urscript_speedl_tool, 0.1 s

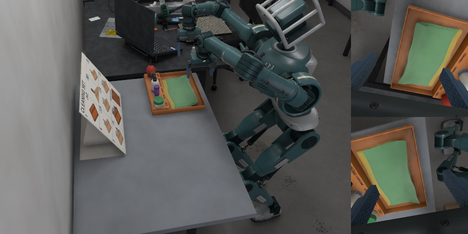R 89 932 1539, 4 98 -19, 98 0 21, 100. L 131 930 1344, -5 98 19, -98 -1 -22, 100. Base. Camera 1107, 1 67 75, 100 -2 0

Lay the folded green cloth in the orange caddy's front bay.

halt
